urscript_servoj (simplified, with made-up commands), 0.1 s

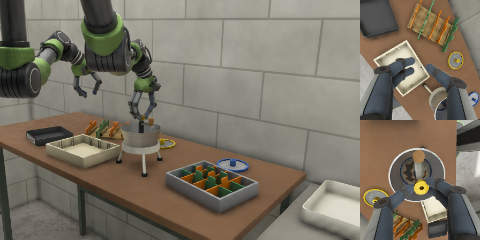R joints -51 35 59 -23 -72 -133, 486 242 201, -15 -3 -99, -98 -12 15, 21, tips 0 -18 144, 12 19 146, -12 21 147. L joints 54 -9 121 43 -78 103, 390 505 254, 28 26 -92, 92 -35 18, 22, tips 0 20 145, 12 -19 146, -12 -19 146. Torso joints 834. Base. Camera -127 -809 497, 58 77 -25, 80 -59 3
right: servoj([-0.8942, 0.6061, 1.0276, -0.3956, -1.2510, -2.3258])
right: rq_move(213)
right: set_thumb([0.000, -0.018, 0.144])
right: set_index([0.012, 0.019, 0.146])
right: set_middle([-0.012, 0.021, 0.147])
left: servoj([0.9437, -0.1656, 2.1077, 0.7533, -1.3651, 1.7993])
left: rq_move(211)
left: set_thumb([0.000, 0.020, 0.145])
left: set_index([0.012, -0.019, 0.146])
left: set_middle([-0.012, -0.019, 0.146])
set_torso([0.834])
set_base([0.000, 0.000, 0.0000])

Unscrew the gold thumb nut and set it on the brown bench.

right: servoj([-0.8689, 0.5778, 1.0768, -0.1588, -1.1352, -2.8289])
right: rq_move(243)
right: set_thumb([0.000, -0.002, 0.138])
right: set_index([0.012, 0.006, 0.141])
right: set_middle([-0.012, 0.005, 0.141])
left: rq_move(212)
left: set_thumb([0.000, 0.020, 0.146])
left: set_index([0.012, -0.019, 0.147])
left: set_middle([-0.012, -0.019, 0.147])
set_base([0.000, 0.000, -0.0002])
